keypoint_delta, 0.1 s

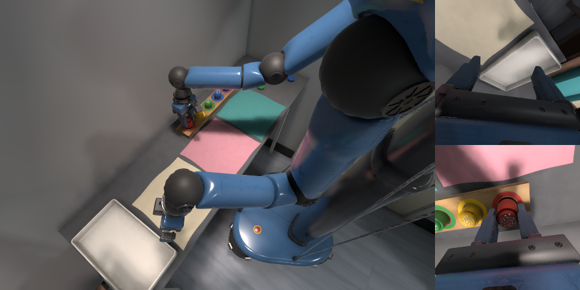R -135 687 598, 0 100 0, -58 0 -82, 37. L -140 590 155, -33 95 0, -2 0 -100, 94. Base. Camera 748, -1 83 56, 100 1 0

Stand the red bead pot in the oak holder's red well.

R500508500496499495503499505 B500500500
